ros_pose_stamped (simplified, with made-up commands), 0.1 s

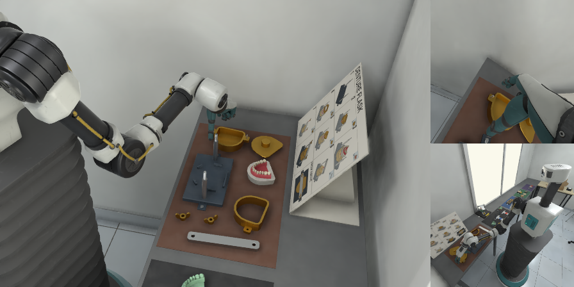R 561 -259 66, 2 0 -100, 97 24 2, 96, tips 15 -12 123, 24 105 124, 6 106 125, -10 40 66, -21 39 59. Base. Camera -434 -822 999, 65 37 -66, 52 -85 4
pose: {position: {x: 0.5608, y: -0.2594, z: 0.0665}, orientation: {x: 0.616, y: 0.788, z: 0.008, w: 0.007}}
gripper: {position: 0.0960}
thumb: {thumb_x: 0.0151, thumb_y: -0.0123, thumb_z: 0.1230}
index: {index_x: 0.0237, index_y: 0.1054, index_z: 0.1243}
middle: {middle_x: 0.0061, middle_y: 0.1063, middle_z: 0.1253}
ring: {ring_x: -0.0099, ring_y: 0.0400, ring_z: 0.0663}
little: {little_x: -0.0211, little_y: 0.0393, little_z: 0.0593}
base: {forward: 0.0000, left: 0.0000, turn_left: 0.000}

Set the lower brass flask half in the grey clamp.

pose: {position: {x: 0.5626, y: -0.2652, z: 0.0667}, orientation: {x: 0.616, y: 0.788, z: 0.008, w: 0.007}}
thumb: {thumb_x: 0.0149, thumb_y: -0.0120, thumb_z: 0.1231}
index: {index_x: 0.0238, index_y: 0.1054, index_z: 0.1243}
middle: {middle_x: 0.0054, middle_y: 0.1063, middle_z: 0.1253}
ring: {ring_x: -0.0098, ring_y: 0.0399, ring_z: 0.0669}
little: {little_x: -0.0209, little_y: 0.0394, little_z: 0.0593}
base: {forward: 0.0001, left: 0.0000, turn_left: 0.000}
